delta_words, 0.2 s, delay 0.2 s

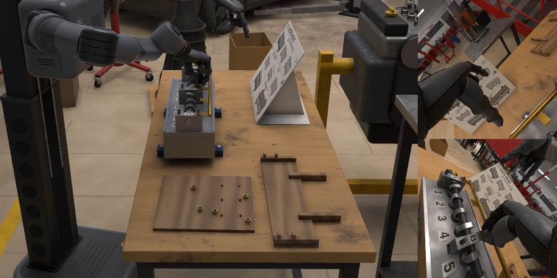R -31 674 1767, 16 99 3, 72 -14 68, 5, tips 13 34 124, 24 54 124, 6 56 124, -14 43 56. L 78 550 1915, 1 100 0, -97 1 24, 70, tips 17 13 122, 29 -105 124, 6 -43 74, -13 -40 66. Base. Camera 865, 0 45 89, 100 0 0

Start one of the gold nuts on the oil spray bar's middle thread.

R down 1 away 9 tipaway 1 cw 44 close 5t506511497i500498499m500498500r500500500 L down 1 away 2 tipaway 0 open 1t500500500i500500500m500500500r500500499 B500500500
